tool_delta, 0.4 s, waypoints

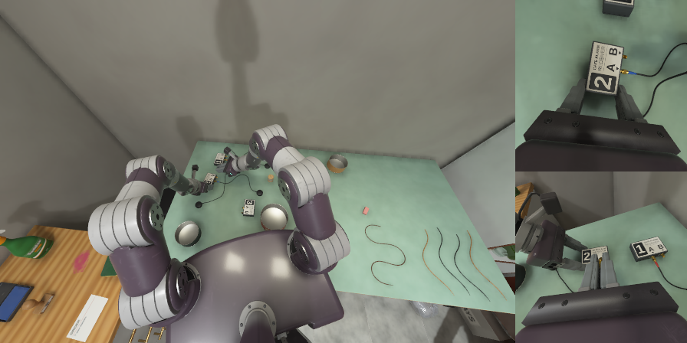R -197 729 508, -80 57 21, 25 0 97, 8. L -281 824 462, 14 86 49, 97 -1 -25, 54. Base. Camera 845, 0 83 56, 100 0 0

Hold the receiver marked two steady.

R496501511500502500492 L506497489469500482490 B500500500
